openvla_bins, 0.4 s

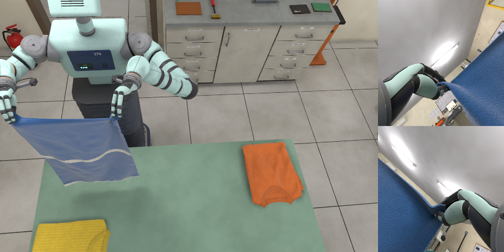R -537 -19 836, 28 96 2, 22 -4 -98, 0, tips 14 38 102, 17 48 105, 6 48 104. L -226 -36 865, -18 98 -3, 3 3 100, 0, tips 14 -38 102, 19 -51 106, 3 -44 103. Base. Camera 2289, 6 -49 -87

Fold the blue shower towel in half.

127 129 128 128 128 128 1 128 128 128 128 128 128 128 128 128 129 129 128 128 128 128 0 128 128 128 128 128 128 128 128 128 128 128 128
